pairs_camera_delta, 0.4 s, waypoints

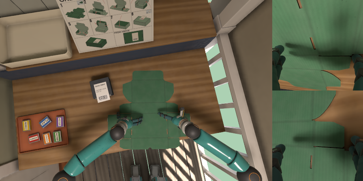R 217 137 1046, -25 -28 93, 97 -7 24, 126, tips 0 -75 146, 12 74 147, -12 73 147. L -40 164 1050, 23 -19 96, -96 -22 18, 126, tips 0 78 144, 12 -74 147, -12 -74 147. Base. Camera 1089, 1 -14 -99

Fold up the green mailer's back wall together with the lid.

R: position x=+12 y=+14 z=+3 rotation rx=-1.0 ry=-0.9 rz=+0.6 thumb thumb_x=+0 thumb_y=+0 thumb_z=+0 middle middle_x=+0 middle_y=+0 middle_z=+0 | L: position x=+6 y=+9 z=+0 rotation rx=-0.6 ry=+0.9 rz=+0.2 grip=-8 thumb thumb_x=+0 thumb_y=-8 thumb_z=+4 | base forward=+0 left=+1 turn_left=+0.0
